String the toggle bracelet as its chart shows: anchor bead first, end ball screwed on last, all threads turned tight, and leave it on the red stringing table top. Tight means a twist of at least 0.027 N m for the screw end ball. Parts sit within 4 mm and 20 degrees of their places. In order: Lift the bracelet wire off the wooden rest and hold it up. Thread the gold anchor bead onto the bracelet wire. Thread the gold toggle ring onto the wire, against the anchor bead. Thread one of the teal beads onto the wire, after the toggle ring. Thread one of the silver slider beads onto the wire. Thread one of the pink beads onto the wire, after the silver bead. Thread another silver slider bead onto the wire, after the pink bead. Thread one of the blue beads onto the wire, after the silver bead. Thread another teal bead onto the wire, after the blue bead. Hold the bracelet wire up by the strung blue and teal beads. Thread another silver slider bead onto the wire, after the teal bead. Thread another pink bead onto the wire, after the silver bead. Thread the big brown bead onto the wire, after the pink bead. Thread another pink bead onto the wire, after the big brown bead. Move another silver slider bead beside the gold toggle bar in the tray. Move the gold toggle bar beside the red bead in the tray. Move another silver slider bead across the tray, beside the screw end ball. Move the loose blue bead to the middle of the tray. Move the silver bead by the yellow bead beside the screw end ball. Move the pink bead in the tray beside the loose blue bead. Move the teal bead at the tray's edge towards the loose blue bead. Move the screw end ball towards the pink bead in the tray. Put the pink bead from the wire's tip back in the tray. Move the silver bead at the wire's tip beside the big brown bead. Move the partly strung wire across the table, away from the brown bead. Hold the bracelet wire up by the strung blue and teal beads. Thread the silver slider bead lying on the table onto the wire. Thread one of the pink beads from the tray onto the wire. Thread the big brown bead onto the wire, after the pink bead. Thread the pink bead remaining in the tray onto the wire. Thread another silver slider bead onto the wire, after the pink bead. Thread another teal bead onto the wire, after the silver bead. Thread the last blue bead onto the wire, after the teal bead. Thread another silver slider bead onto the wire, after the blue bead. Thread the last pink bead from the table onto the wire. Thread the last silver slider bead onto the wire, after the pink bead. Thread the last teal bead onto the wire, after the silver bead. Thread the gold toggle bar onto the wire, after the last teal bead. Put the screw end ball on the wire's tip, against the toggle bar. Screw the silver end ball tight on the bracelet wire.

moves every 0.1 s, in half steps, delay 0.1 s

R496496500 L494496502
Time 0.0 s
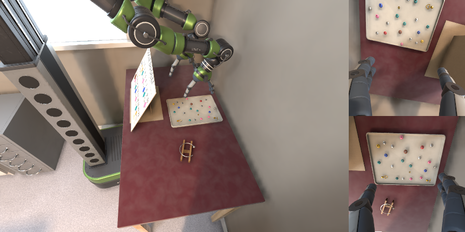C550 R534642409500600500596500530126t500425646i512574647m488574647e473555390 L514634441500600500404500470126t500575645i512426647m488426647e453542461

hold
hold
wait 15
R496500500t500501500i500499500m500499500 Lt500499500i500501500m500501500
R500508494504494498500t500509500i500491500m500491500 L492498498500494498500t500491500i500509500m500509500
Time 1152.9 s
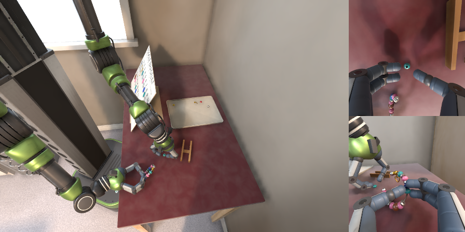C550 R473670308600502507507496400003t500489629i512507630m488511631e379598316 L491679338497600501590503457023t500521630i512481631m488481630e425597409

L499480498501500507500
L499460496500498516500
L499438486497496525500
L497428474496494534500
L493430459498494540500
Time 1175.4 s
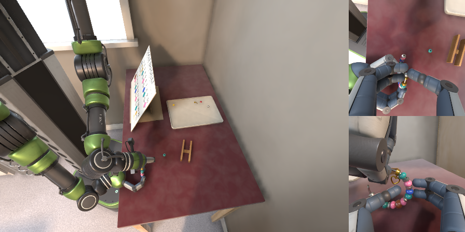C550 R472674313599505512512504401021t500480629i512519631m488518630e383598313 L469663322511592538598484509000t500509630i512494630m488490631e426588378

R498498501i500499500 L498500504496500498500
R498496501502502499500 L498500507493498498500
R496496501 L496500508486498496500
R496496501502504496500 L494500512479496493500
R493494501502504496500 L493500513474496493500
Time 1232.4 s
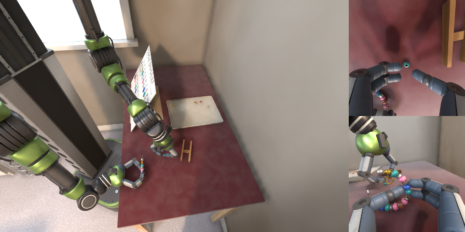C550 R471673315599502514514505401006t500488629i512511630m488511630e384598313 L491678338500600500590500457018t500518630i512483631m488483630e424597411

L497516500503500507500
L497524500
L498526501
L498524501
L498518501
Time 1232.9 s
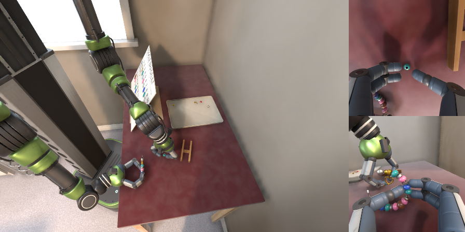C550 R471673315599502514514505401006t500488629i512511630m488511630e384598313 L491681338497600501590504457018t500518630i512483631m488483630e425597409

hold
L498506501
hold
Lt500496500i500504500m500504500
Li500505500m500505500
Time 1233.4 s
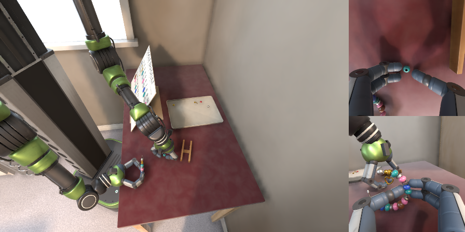C550 R471673315599502515514504401006t500488629i512511630m488511630e384598313 L491683337497600501590503457018t500518629i512483631m488483630e426596408

Lt500496501i500505500
Lt500496501i500505500m500505500
Lt500496501i500505500m500505500
Lt500496501i500505500m500505500
Lt500501500i500500499m500505500
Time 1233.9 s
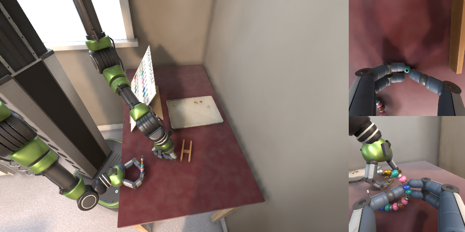C550 R471673315599502514514505401006t500488629i512511630m488511630e384598313 L491683337497600501590503457005t500512629i512489631m488490631e426596408

Lm500505500
Lt500498499i500503498m500500499
Lt500496499i500505499m500500499
hold
hold
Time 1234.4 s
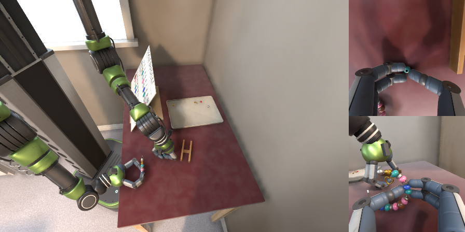C550 R471673315599502515514505401006t500488629i512511630m488511630e384598313 L491683337497600501590503457002t500511629i512489631m488493630e426597408

Li500504498
L497504503
hold
L497500503
L497492503
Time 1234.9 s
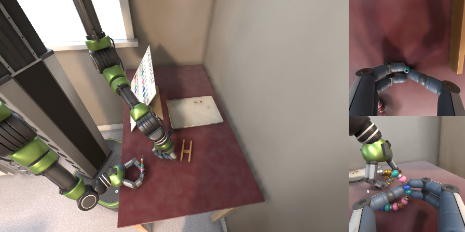C550 R471673315599502515514505401006t500488629i512511630m488511630e384598313 L491683337497600501590503457002t500510629i512489631m488493630e426596408

L497484503
L498474501
L498464501t500499499i500504498
L498460501t500499500m500499500
L498468501
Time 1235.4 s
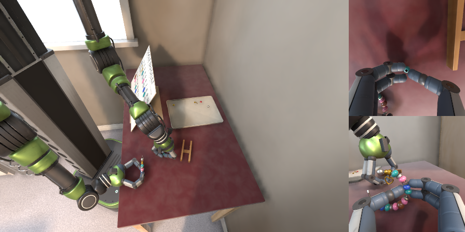C550 R471673315599502515514505401006t500488629i512511630m488511630e383598313 L491679338497600501590504457002t500510629i512489632m488493630e425597409

Ri500497499
hold
hold
hold
hold
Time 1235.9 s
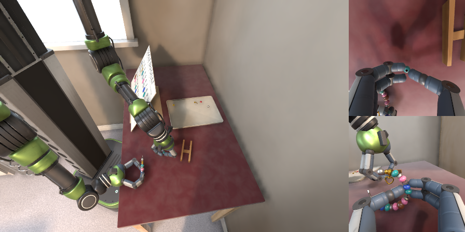C550 R471673315599502515514505401006t500488629i512512630m488511630e384598313 L491676338497600501590504457003t500511629i512489632m488493630e424597410

hold
hold
hold
hold
hold
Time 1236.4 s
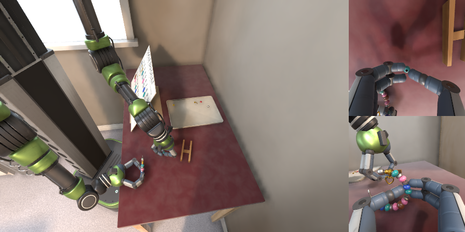C550 R471673315599502515514505401006t500488629i512512630m488511630e384598313 L491676338497600501590504457003t500511629i512489632m488493630e424597410

hold
hold
hold
hold
hold
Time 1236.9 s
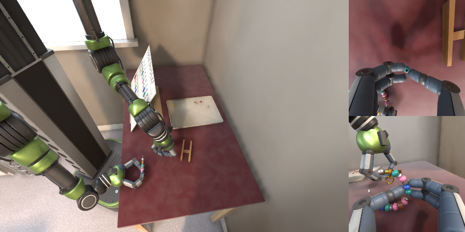C550 R471673315599502514514505401006t500488629i512512630m488511630e384598313 L491676338497600501590504457003t500511629i512489632m488493630e424597410

hold
hold
hold
hold
hold
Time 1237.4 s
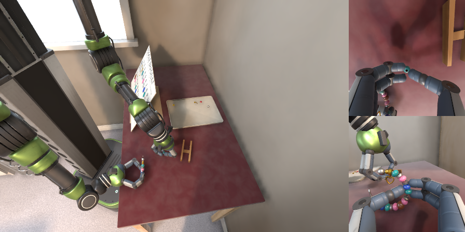C550 R471673315599502514514505401006t500488629i512512630m488511630e384598313 L491676338497600501590504457003t500511629i512489632m488493630e424597410

hold
L493480501501500502500
L483464501500500503500
L459446497499500506500
L435440496499500508500
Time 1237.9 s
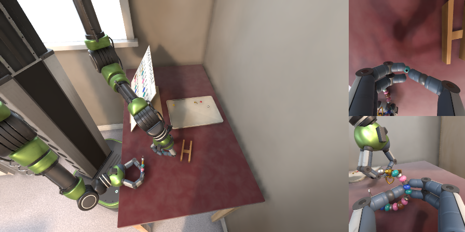C550 R471673315599502515514505401006t500488629i512512630m488511630e384598313 L490674337496600502590504457003t500511629i512489632m488493630e424597410

L414444492500500510500
L403454491502500512500
L403472485502500512500
L413490480500500513500t500498499m500501500
L437508479
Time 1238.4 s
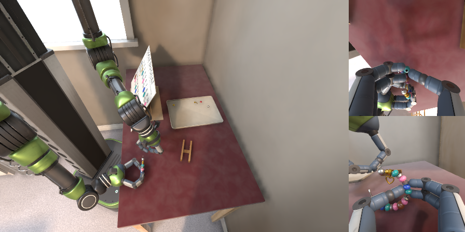C550 R471673315599502515514504401006t500488629i512512630m488511630e384598313 L473665336490599502590510457003t500511630i512489632m488493630e419598415

L462518479
L483522483
L493518485m500499500
L497512493
L497506497
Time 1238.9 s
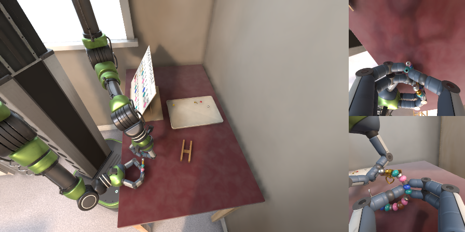C550 R471673315599502514514505401006t500488629i512512630m488511630e384598313 L467668332486599502589513457003t500511629i512489632m488493630e419598414

hold
hold
hold
hold
hold
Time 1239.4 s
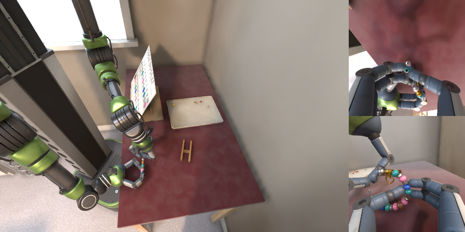C550 R471673315599502514514505401006t500488629i512512630m488511630e384598313 L467668331486599501589513457003t500511629i512489632m488492630e419598414

hold
hold
hold
hold
hold
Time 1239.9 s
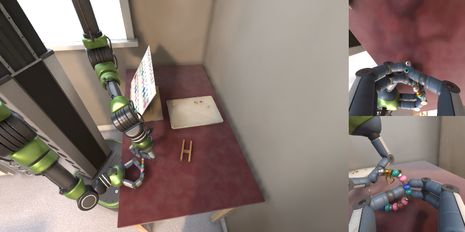C550 R471673315599502515514505401006t500488629i512512630m488511630e384598313 L467668331486599501589513457003t500511629i512489632m488492630e419598414

hold
hold
hold
hold
hold
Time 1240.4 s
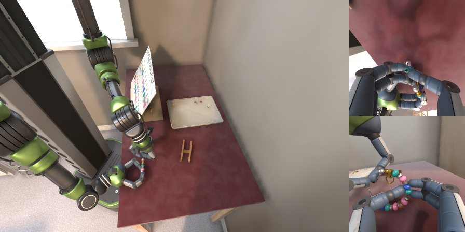C550 R471673315599502515514505401006t500488629i512512630m488511630e384598313 L467668331486599501589513457003t500511629i512489632m488492630e419598414

Ri500496498
hold
hold
hold
hold
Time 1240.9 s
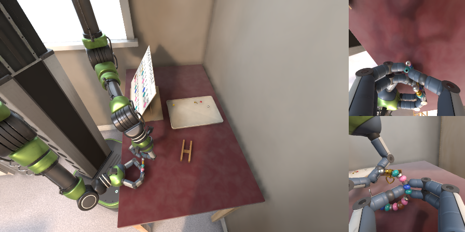C550 R471673315599502515514505401006t500488629i512512630m488511630e384598313 L467668331486599501589513457003t500511629i512489632m488492630e419598414

hold
hold
hold
hold
hold
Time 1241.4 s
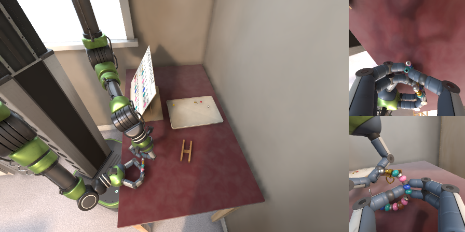C550 R471673315599502515514505401006t500488629i512512630m488511630e384598313 L467668331486599501589513457003t500511629i512489632m488492630e419598414

hold
hold
hold
hold
hold
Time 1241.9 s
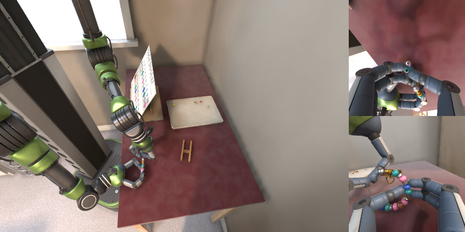C550 R471673315599502515514505401006t500488629i512512630m488511630e384598313 L467668331486599501589513457003t500511629i512489632m488492630e419598414

hold
hold
hold
hold
hold
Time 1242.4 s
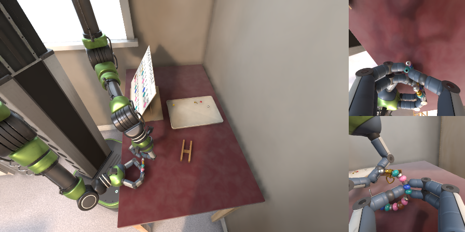C550 R471673315599502515514505401006t500488629i512512630m488511630e384598313 L467668331486599501589513457003t500511629i512489632m488492630e419598414

hold
hold
hold
hold
hold
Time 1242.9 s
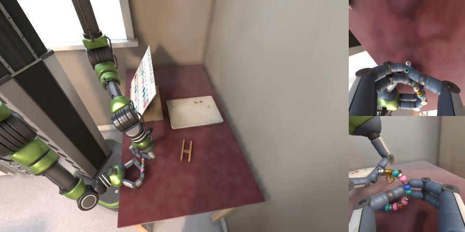C550 R471673315599502515514505401006t500488629i512512630m488511630e384598313 L467668331486599501589513457003t500511629i512489632m488492630e419598414

hold
hold
hold
hold
hold
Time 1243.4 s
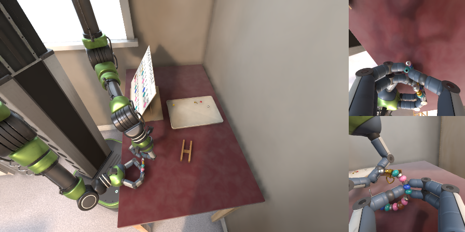C550 R471673315599502515514505401006t500488629i512512630m488511630e384598313 L467668331486599501589513457003t500511629i512489632m488492630e419598414

hold
hold
hold
hold
hold
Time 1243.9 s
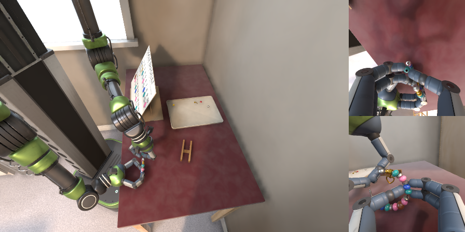C550 R471673315599502515514505401006t500488629i512512630m488511630e384598313 L467668331486599501589513457003t500511629i512489632m488492630e419598414

hold
hold
hold
hold
hold
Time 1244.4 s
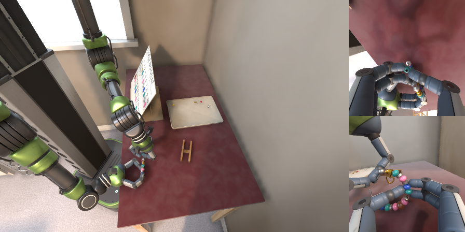C550 R471673315599502515514505401006t500488629i512512630m488511630e384598313 L467668331486599501589513457003t500511629i512489632m488492630e419598414

hold
hold
hold
hold
Rt500503499i500495497m500499500
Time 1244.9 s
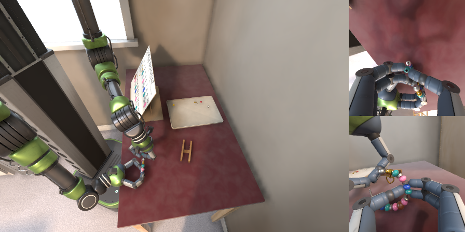C550 R471673315599502514514505401006t500488629i512512630m488511630e384598313 L467668331486599501589513457003t500511629i512489632m488492630e419598414

hold
hold
hold
hold
hold
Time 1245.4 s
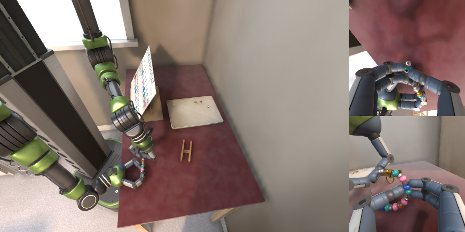C550 R471673315599502515514505401006t500488629i512511630m488511630e384598313 L467668331486599501589513457003t500511629i512489632m488492630e419598414

hold
hold
hold
hold
hold
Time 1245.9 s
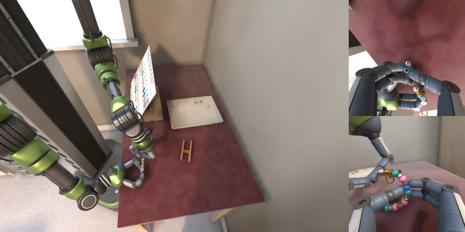C550 R471673315599502515514505401006t500488629i512511630m488511630e384598313 L467668331486599501589513457003t500511629i512489632m488492630e419598414

hold
hold
hold
hold
hold
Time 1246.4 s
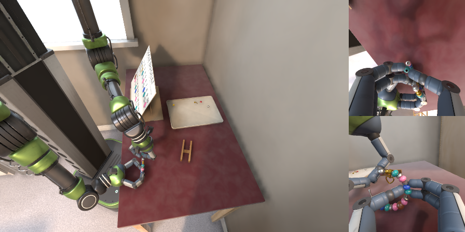C550 R471673315599502515514505401006t500488629i512511630m488511630e384598313 L467668331486599501589513457003t500511629i512489632m488492630e419598414

hold
hold
hold
hold
Ri500496499
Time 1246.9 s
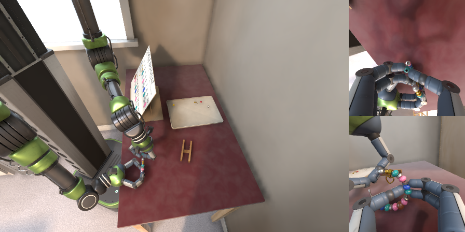C550 R471673315599502515514505401006t500488629i512511630m488511630e384598313 L467668331486599501589513457003t500511629i512489632m488492630e419598414

hold
hold
hold
hold
hold
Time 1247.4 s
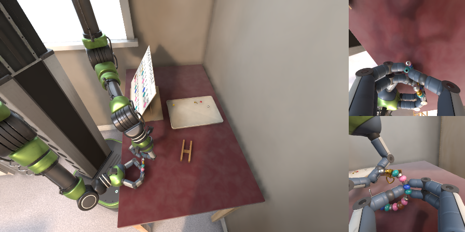C550 R471673315599502515514505401006t500488629i512511630m488511630e384598313 L467668331486599501589513457003t500511629i512489632m488492630e419598414

hold
hold
hold
hold
hold
